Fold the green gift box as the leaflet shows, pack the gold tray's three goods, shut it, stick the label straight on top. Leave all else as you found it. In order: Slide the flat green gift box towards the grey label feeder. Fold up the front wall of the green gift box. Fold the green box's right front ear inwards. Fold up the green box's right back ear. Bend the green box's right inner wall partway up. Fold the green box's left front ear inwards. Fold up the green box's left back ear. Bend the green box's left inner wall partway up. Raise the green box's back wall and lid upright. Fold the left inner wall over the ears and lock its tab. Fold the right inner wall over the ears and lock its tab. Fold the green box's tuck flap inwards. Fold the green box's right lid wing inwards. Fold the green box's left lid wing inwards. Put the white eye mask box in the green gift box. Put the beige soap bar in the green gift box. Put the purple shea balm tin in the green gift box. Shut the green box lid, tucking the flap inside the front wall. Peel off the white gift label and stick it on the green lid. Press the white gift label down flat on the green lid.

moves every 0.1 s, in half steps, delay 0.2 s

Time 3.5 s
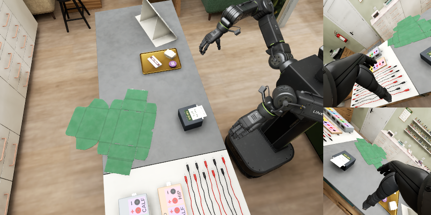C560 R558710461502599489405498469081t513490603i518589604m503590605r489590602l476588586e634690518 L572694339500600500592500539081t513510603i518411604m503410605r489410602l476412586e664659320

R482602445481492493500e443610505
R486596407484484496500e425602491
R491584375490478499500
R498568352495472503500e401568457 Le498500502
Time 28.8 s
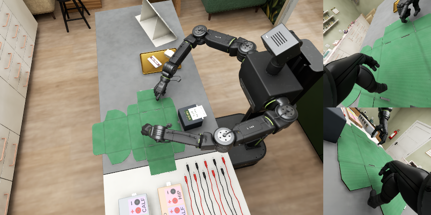C560 R487784435486597480446476419029t513511591i513568591m505537562r491533555l482532550e553730517 L473774370500600500573500431047t513490605i520429605m505432605r492466556l482467550e561724338

L504534499
L504534499
L504532499
L504532501
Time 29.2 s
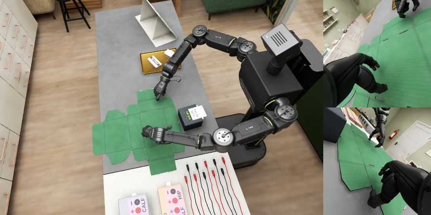C560 R487784435486597480446476419029t513511591i513568591m505537562r491533555l482532550e553730517 L473780370500600500573500431048t513491605i520430605m505430605r492467556l482467550e561727339

L504528501
L504526501
L504526499
hold
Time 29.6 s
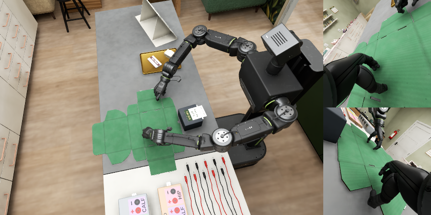C560 R487784435486597480446476419029t513511591i513568591m505537562r491533555l482532550e553730517 L473784370500600500573500431048t513491605i520431605m505431605r492467556l482467550e561730340

R498502498
Li501500500
Lt501500500
Lm501499501
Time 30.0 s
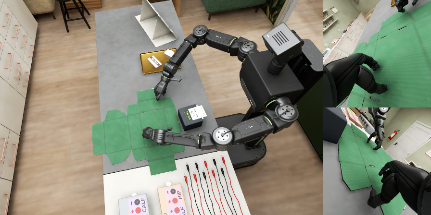C560 R487784435486597480446476419029t513511591i513568591m505537562r491533555l482532550e553730516 L473784370500600500573500431048t512491604i519431605m505431605r492467556l482467550e560730341

L504526499
Lt501499501
R499500496
R495500495 Li501499501
hold
R497500495 Lm500498502
hold
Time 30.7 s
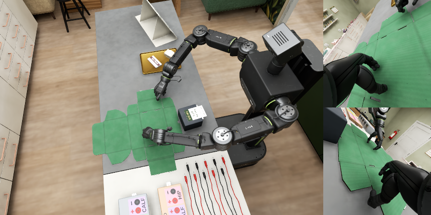C560 R487784435486597480446476419029t513511591i513568591m505537562r491533555l482532550e552730516 L473784370500600500573500432048t512491604i520431605m505431605r492467556l482467550e560730342

hold
hold
R501516496e498498498 L504528499
R501526492 L504530499i501498500
R501526492 Lm500497501
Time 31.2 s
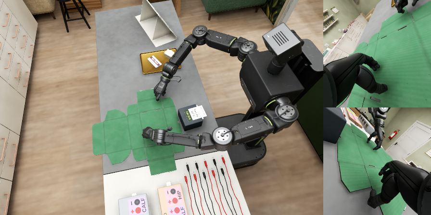C560 R487784434486597480446476419029t513511591i513568591m505537562r491533555l482532550e552730516 L473784370499600500573501432048t513491605i520431606m505431605r492467556l482467550e560730341

hold
R501508490
R500504486 Lt501499500
R500504484
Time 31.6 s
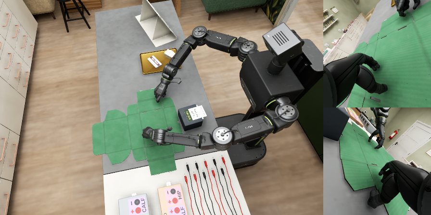C560 R487787434486597480446476419029t513511591i513568591m505537562r491533555l482532550e552731515 L473784370499600500573500432048t513491605i520431605m505431605r492467556l482467550e560730342

Lm500497501
hold
Lt501498501m500496501
Rt501500500 Li501498500
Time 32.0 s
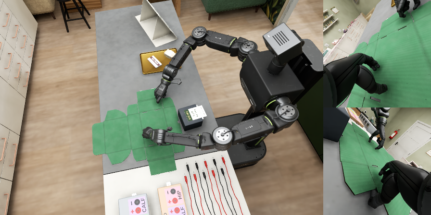C560 R487787432486597480446476419028t512511591i513568591m505537562r491533555l482532550e551731514 L473784370499600500573501432048t512491604i520431605m505431605r492467556l482467550e560730342

hold
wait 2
R501502496 Li500499500
Rt502500500 Lt501499500
R499502494
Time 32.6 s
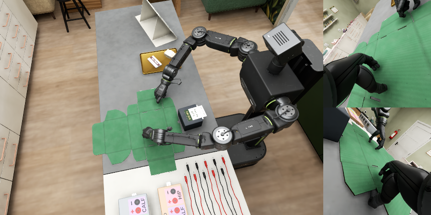C560 R487787432486597480446476419028t512511590i513568591m505537562r491533555l482532550e551731514 L473784370500600500573500432048t512491605i520430605m505430605r492467556l482467550e560730342

Lm501496502
hold
R499496494
R501490494t503500500
R501482494
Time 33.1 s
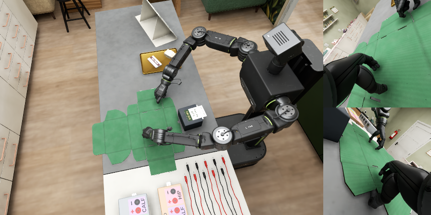C560 R487787432486597480446476419029t512511591i513568591m505537562r491533555l482532550e551731514 L473784370499600500573500431048t512491604i520430605m505431605r492467556l482467550e560730342

R501474492
R499470492 Lm501495502
R500466490
R500464488 Lt502498501
